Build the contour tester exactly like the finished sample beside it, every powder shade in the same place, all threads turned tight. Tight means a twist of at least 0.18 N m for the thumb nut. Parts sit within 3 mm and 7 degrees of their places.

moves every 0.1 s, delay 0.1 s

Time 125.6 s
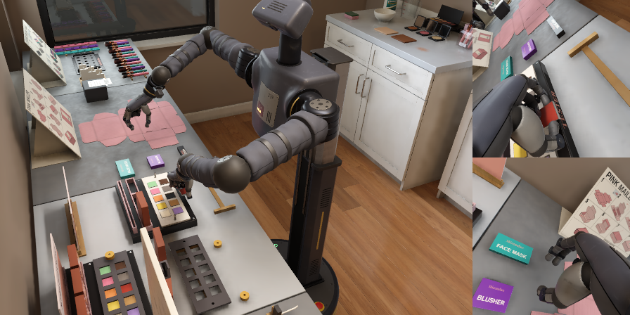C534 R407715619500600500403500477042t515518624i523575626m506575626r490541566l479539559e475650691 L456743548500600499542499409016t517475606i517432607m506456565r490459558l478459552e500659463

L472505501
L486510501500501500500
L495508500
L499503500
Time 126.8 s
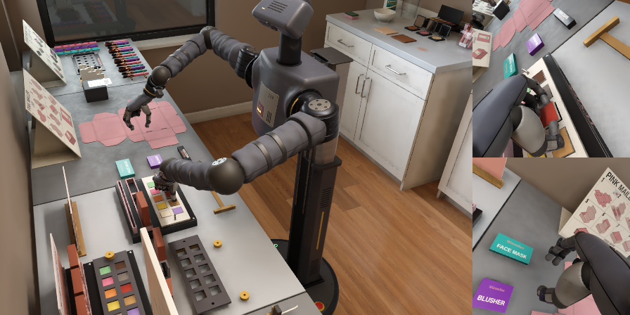C534 R407715619500600500403500476042t515518624i523575626m506575626r490541566l479539559e475650691 L445747549500600500538500408016t517475606i517432607m506456565r490458557l478459552e496665469

hold
hold
L500501499t500498499i500502499
Lt501500500i500501500
Lt500502500i500499500
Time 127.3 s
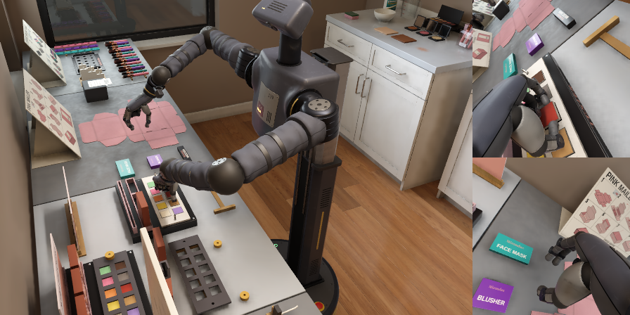C534 R407715619500600500403500477042t515518624i523575626m506575626r490541566l479539559e475650691 L445748549500600500538500408016t517474606i517432607m506456565r490458557l478459552e496665469

Lt500503500i500497500
Lt499503500
hold
L501498500
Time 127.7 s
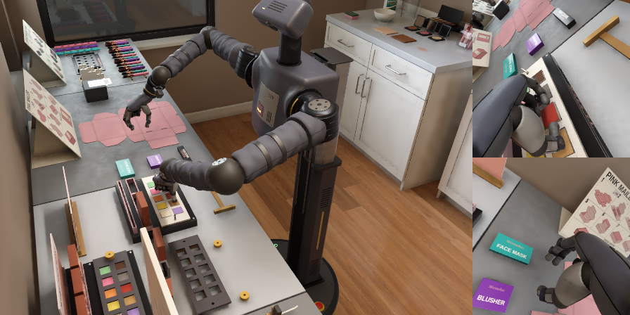C534 R407715619500600500403500477042t515518624i523575626m506575626r490541566l479539559e475650691 L445748549500600500538500408019t517477606i517429607m506456565r490458557l478459552e496665469

L501495500t500502501
L501489496500497500500m500500502r500501502l500500501
L503482490500491500500m500501505r500501504l500501504e503478491
L507477481500484500500t500499500m500500506e509468483
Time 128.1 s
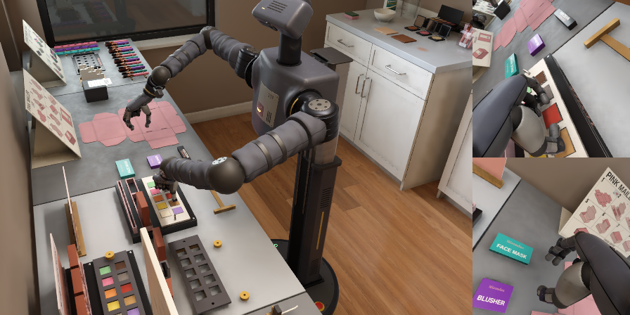C534 R407715619500600500403500476042t515518624i523575626m506575626r490541566l479539559e475650691 L445745548500600500540500408022t516479606i517428607m506456565r490458558l478459552e496663468

L511474471500477499500m500500506l500500503
L513472464501474499500m500500504r500500502l500500502
L513472462501472500500
L513474461500472500500m500500501r500500502l501500502
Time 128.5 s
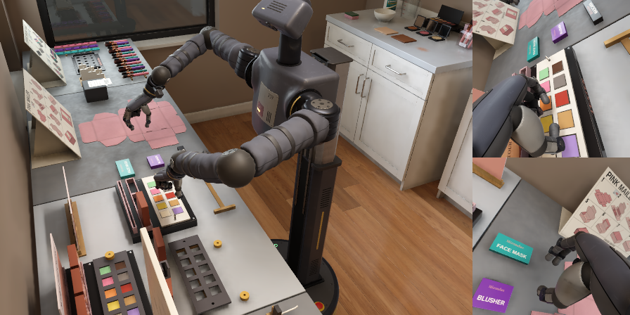C534 R407715619500600500403500476042t515518624i523575626m506575626r490541566l479539559e475650691 L449736538500600500563500422021t517478606i517428607m506457572r490459561l478460556e504651457

L513475461500472499500r500500502
L513476461500473499500t500501500m500500501r500500502l501500501
L514477461500473499500t500501500r500500502l500501501e533493482
L513483464500476499500e528491486
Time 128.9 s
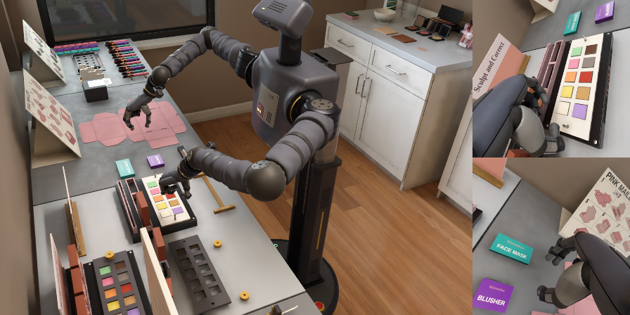C534 R407715619500600500403500476042t515518624i523575626m506575626r490541566l479539559e475650691 L455723519500600501591500459020t517478606i517428607m506457574r490459564l478460559e521651444

L510491471499481499500r500501501e521496490
L506497482499488500500l501500500
L502500493500495500500
hold
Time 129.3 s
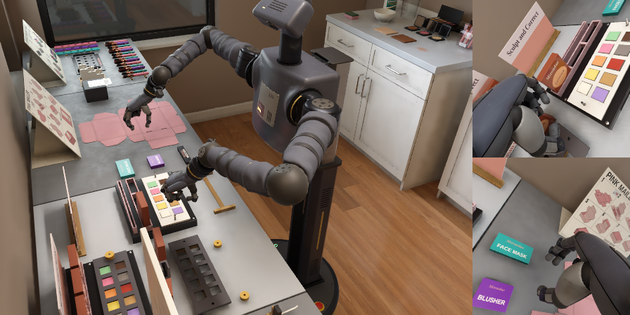C534 R407715619500600500403500476042t515518624i523575626m506575626r490541566l479539559e475650691 L460718506500600501599500488021t516478606i517428607m506457574r490460566l478461559e531649440

hold
hold
Lt500500501i499498502
Lt501505509i500492511m499499512
Lt501516516i501479517m498486535
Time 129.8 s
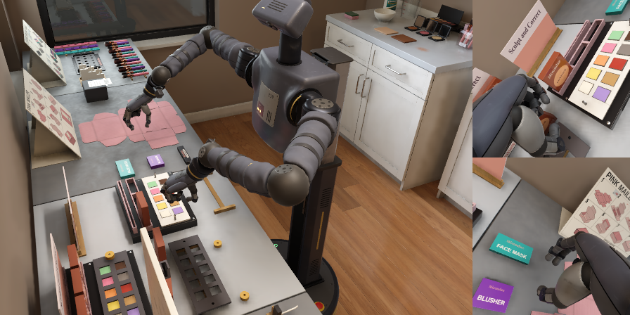C534 R407715619500600500403500476042t515518624i523575626m506575626r490541566l479539559e475650691 L460718506500600501599500489021t517478607i517428608m506457574r490460566l479461559e531649439

L500500500t501527515i503472513m499463546
Lt501527506i506481505m501443534
Lt499516500i506493500m502459515
Lt497507499i504496499m501474501
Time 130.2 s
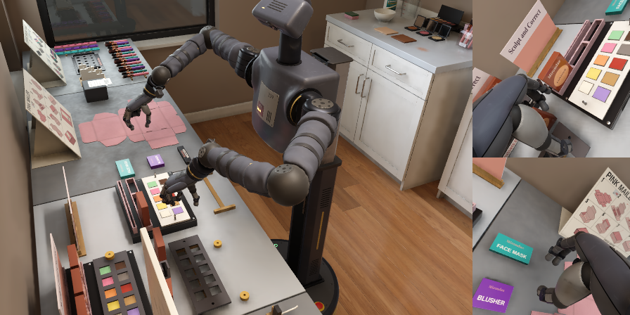C534 R407715619500600500403500477042t515518624i523575626m506575626r490541566l479539559e475650691 L460718506500600501599500488081t518505624i520398625m505420624r490460566l479461559e531649439

Lm500489499
hold
hold
hold
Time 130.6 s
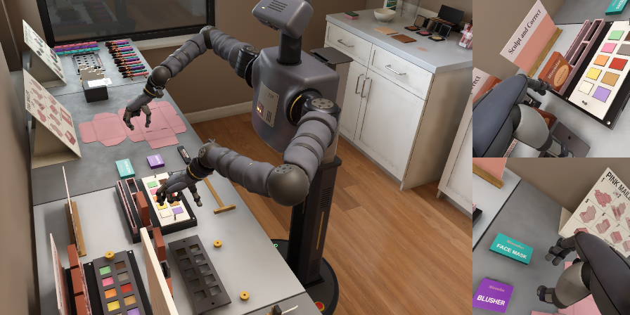C534 R407715619500600500403500477042t515518624i523575626m506575626r490541566l479539559e475650691 L460718506500600501599500488096t515512623i524394624m506394625r490460566l479461559e531649439

L503495490500497500500t500492501i500511501m500509500
L505491479499493500500t500489501i500515501m500512500
L508499468499490500500t500486501i500513500m500512500
L510511459500487500500t500497500i500499500m500501500
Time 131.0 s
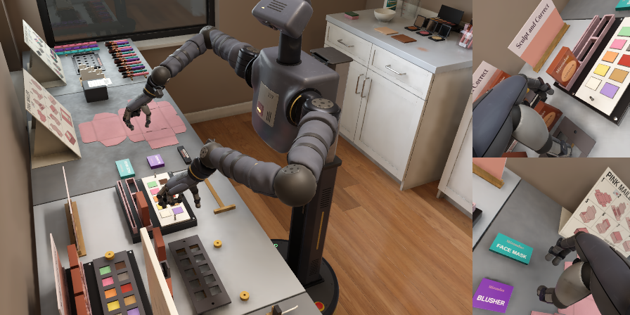C534 R407715619500600500403500476042t515518624i523575626m506575626r490541566l479539559e475650691 L461716500500600500600500495082t515502624i524407625m506404625r490460566l479461559e535648438

L511519455500486500500t500493500i500502500m500504500r500500498l500500499e530508493
L511522456500486500500t500499500i500501500m500501500r501500500l500500501e526506496
L510523458500486500500t500496500i500504500m500503500r500500499l501500500
L509526461499486500500i500502500m500503500r500500501l500500501
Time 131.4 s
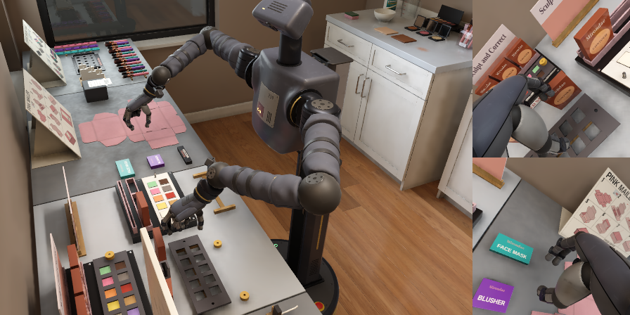C534 R407715619500600500403500476042t515518624i523575626m506575626r490541566l479539559e475651691 L466724480500600500599500517073t515497625i524409625m506408625r490460565l479461559e548651435

L509530464499486499500t500497500m500502500
L508532468499487500500t500493500i500504500m500504500r500499498l500500498
L505530479499490500500t500498500i500501500m500501500r500499500l501500500
L502524491500494500500t500502500m500501500r500500501
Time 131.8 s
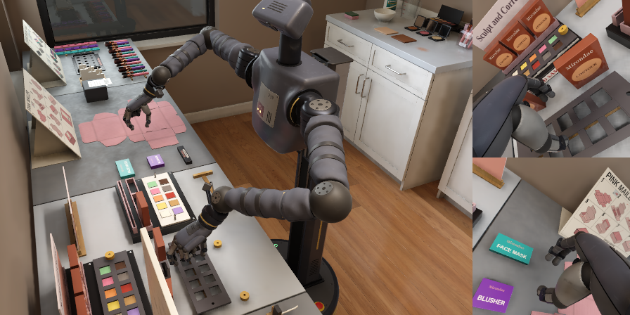C534 R407715619500600500403500476042t515518624i523575626m506575626r490541566l479539559e475651691 L469736466501600500594500535067t515493625i524412625m506410625r490460565l478461559e555656434

L500512498l500500501
L500503500
L501500500
L501500500
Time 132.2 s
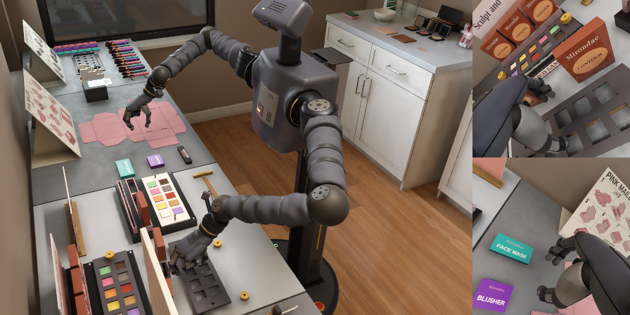C534 R407715619500600500403500477042t515518624i523575626m506575626r490541566l479539559e475650691 L470742464501600500592500539068t515494625i524412625m506411625r490460566l479461560e554659434

L500501500
L500507500500499500500
L500514500
L500516501e494505501
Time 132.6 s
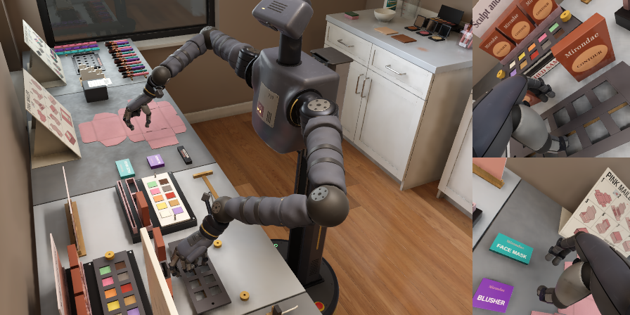C534 R407715619500600500403500477042t515518624i523575626m506575626r490541566l479539559e475650691 L470744464501600500592500540068t515494625i524412625m506411625r490460566l479461560e554660435

L500514500e494503501
L500508500
hold
hold
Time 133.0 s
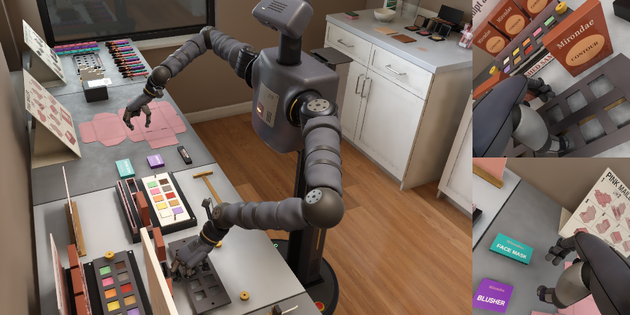C534 R407715619500600500403500476042t515518624i523575626m506575626r490541566l479539559e475650691 L470749464501600500592500540068t515494625i524412625m506411625r490460566l479461560e552662435

hold
Lt500492500i500508500m500508500
Lt500489500i500512500m500512500
Lt500489500i500512500m500512500
Lt500501500i500500499m500505500
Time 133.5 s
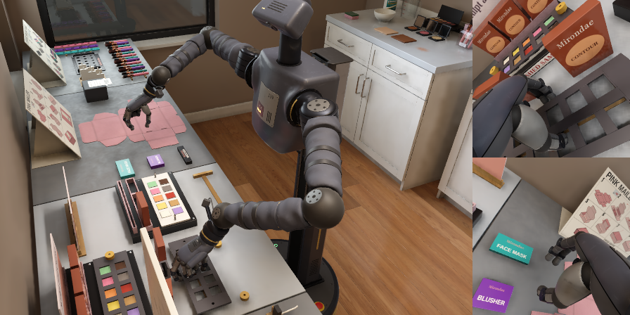C534 R407715619500600500403500476042t515518624i523575626m506575626r490541566l479539559e475650691 L470749464501600500592500540055t515489625i524419626m506418625r490460566l479461560e552662435

Lt500494499i500501499m500500499r500500499l500500499
Lt501487499i500503500m500502499r500500497l500500497
Lt501484498i499506500m500504499l501500497
Lt501486499i499507500m500506499r500500497
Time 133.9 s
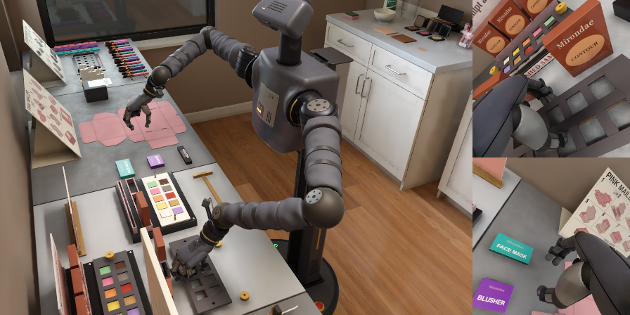C534 R407715619500600500403500476042t515518624i523575626m506575626r490541566l479539559e475650691 L470749464501600500592500540054t515488624i524419625m506419625r490460565l478461558e552662435

Lt501485498i499510499m500509498r500500497l501499498
Lr500500497l501499498
Lr500500497l500500498
Lr500500497l500500498
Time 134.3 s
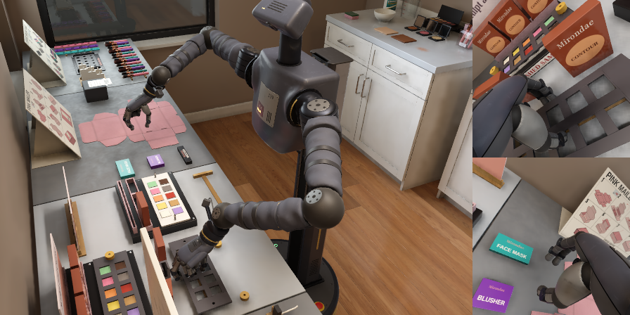C534 R407715619500600500403500476042t515518624i523575626m506575626r490541566l479539559e475650691 L470749464500600500592500540053t515488624i524420625m506420625r490460561l479460555e552662435

hold
L503494502m500507499r500499498l500499498
L509484507
L515476516
